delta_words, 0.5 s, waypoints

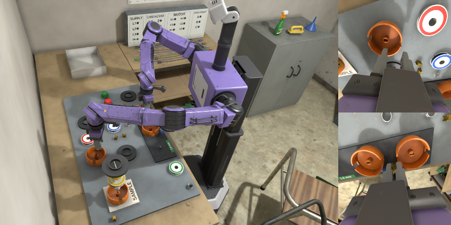R -38 967 1049, 0 100 1, -39 -1 92, 11. L -244 983 804, 0 100 1, 2 -1 100, 34. Base. Camera 1078, 6 68 73, 100 -9 0

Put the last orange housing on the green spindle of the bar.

R right 14 down 23 near 35 tipnear 1 ccw 1 close 11 L left 15 down 24 near 27 cw 4 open 1 B500500500
